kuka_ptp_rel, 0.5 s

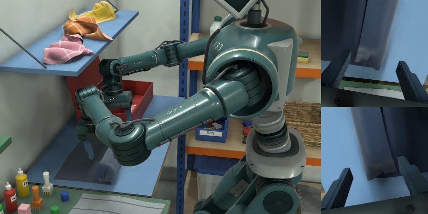R joints 65 24 -72 88 -102 93 -30, 456 -56 82, -14 15 -98, 99 2 -14, 70. L joints 68 37 -77 95 -97 88 -34, 452 132 82, -12 -14 -98, -99 0 13, 70. Torso joints 385. Base. Camera 58 1268 799, 17 -89 -42, -98 -19 0

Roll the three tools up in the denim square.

R: PTP_REL {A1 -0.76, A2 1.61, A3 0.18, A4 4.01, A5 -1.60, A6 -1.89, A7 1.97}
L: PTP_REL {A1 -0.72, A2 1.61, A3 0.30, A4 3.56, A5 -1.59, A6 -2.19, A7 1.65}
